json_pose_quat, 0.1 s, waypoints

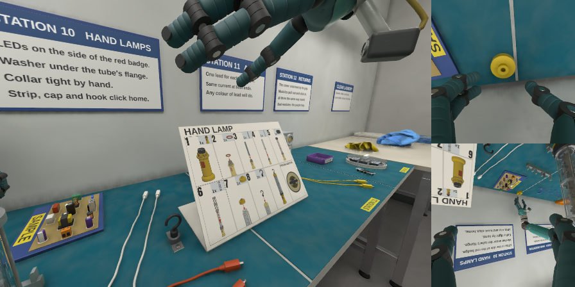R 397 -16 335, 40 77 -50, -89 46 0, 126, tips 0 -76 145, 12 74 147, -12 74 147. L 550 597 74, 14 6 -99, -36 93 0, 63, tips 0 41 145, 12 -40 146, -12 -40 147. Base. Camera 201 -1 284, 98 -1 -20, -1 -100 0
{"right": {"position": [0.397, -0.016, 0.335], "rotation": [0.426, -0.449, 0.741, 0.260], "gripper": 0.126, "thumb": [0.000, -0.076, 0.145], "index": [0.012, 0.074, 0.147], "middle": [-0.012, 0.074, 0.147]}, "left": {"position": [0.550, 0.597, 0.074], "rotation": [0.076, -0.183, 0.980, 0.016], "gripper": 0.063, "thumb": [0.000, 0.041, 0.145], "index": [0.012, -0.040, 0.146], "middle": [-0.012, -0.040, 0.147]}, "base": [0.000, 0.000, 0.000]}

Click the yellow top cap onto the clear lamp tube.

{"right": {"position": [0.397, -0.015, 0.335], "rotation": [0.422, -0.454, 0.740, 0.260], "thumb": [0.000, -0.075, 0.146], "index": [0.012, 0.073, 0.147]}, "left": {"position": [0.551, 0.597, 0.069], "rotation": [0.078, -0.181, 0.980, 0.016], "gripper": 0.064}}
